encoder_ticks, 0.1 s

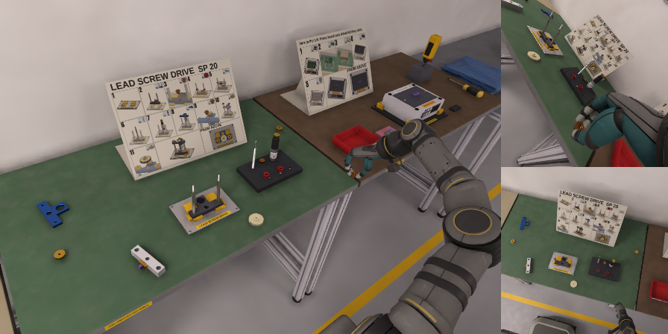R joints 90 68 71 60 -31 63 -58, 432 -408 130, 0 0 -100, 97 26 0, 11, tips 13 27 104, 20 51 105, 5 51 105. Torso joints 568. Base. Camera 46 322 788, 57 -49 -66, -59 -80 9
3069,2823,2853,2733,1699,2761,1384,11,13,27,104,20,51,105,5,51,105,568,0,0,2048

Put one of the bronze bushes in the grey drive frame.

3071,2826,2851,2736,1698,2758,1382,0,14,36,102,19,47,103,5,45,103,548,0,0,2048
